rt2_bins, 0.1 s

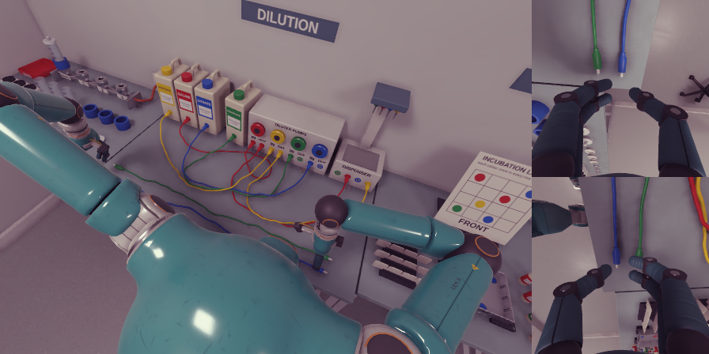R 283 -95 79, 5 -13 -99, 99 15 3, 23, tips 0 -21 145, 12 20 147, -12 20 147. L 170 718 81, 4 15 -99, -99 -13 -6, 23, tips 0 21 145, 12 -19 147, -12 -19 147. Base. Camera -88 -67 784, 58 28 -76, 51 -85 8

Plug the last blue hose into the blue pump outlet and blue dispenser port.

0 128 128 128 128 128 128 208 128 128 128 128 128 128 128 128 128 128 128 128 128 128 128 208 128 128 128 128 128 128 128 128 128 127 125 128
